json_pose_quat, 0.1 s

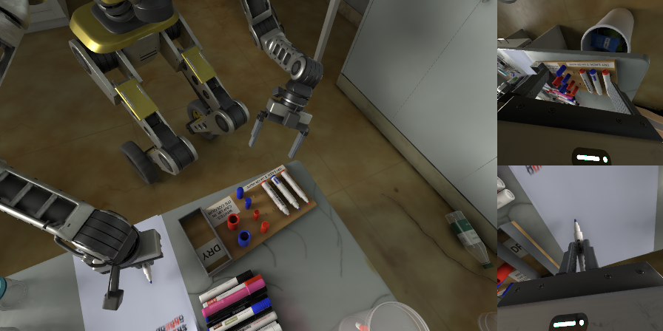R 415 -372 59, -2 1 -100, -48 -88 0, 14. L 421 42 94, 13 -59 -80, 69 63 -35, 110. Base. Camera 650 -323 670, -35 41 -85, 71 70 4
{"right": {"position": [0.415, -0.372, 0.059], "rotation": [0.004, -0.969, 0.247, 0.013], "gripper": 0.014}, "left": {"position": [0.421, 0.042, 0.094], "rotation": [0.175, 0.340, 0.885, -0.265], "gripper": 0.110}, "base": [0.000, 0.000, 0.000]}

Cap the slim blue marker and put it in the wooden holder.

{"right": {"gripper": 0.000}, "left": {"position": [0.428, 0.020, 0.101], "rotation": [0.227, 0.522, 0.799, -0.192]}}
